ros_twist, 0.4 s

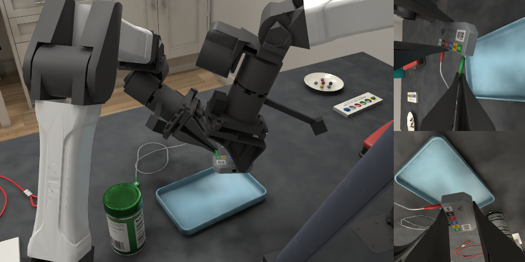R 209 -32 110, 7 31 -95, -96 26 1, 34. L 269 2 105, -47 -70 -54, 12 56 -82, 4. Camera -271 227 559, 76 -28 -58, -33 -94 1

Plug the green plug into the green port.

right_twist: {linear: {x: 0.001, y: -0.001, z: 0.001}, angular: {x: 0.00, y: -0.01, z: 0.00}}
right_gripper: {position: 0.030}
left_twist: {linear: {x: -0.008, y: 0.002, z: 0.002}, angular: {x: 0.00, y: 0.00, z: 0.01}}
left_gripper: {position: 0.000}
